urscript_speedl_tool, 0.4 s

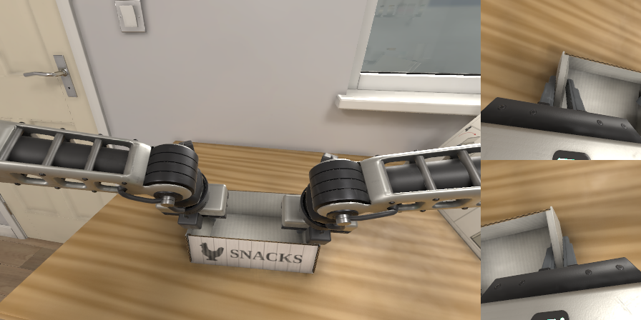R 131 343 337, 6 85 53, 99 0 -10, 9. L -72 329 360, 7 84 54, 99 -2 -11, 21. Base. Camera 1142, 0 48 88, 100 0 0

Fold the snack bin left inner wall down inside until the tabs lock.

speedl(in_tool([0.000, 0.000, 0.000, 0.00, 0.00, 0.00]), a=5) # right
rq_move(236) # right
speedl(in_tool([-0.016, -0.001, 0.026, 0.00, 0.00, 0.00]), a=5) # left
rq_move(234) # left
set_base([0.000, 0.000, 0.000])
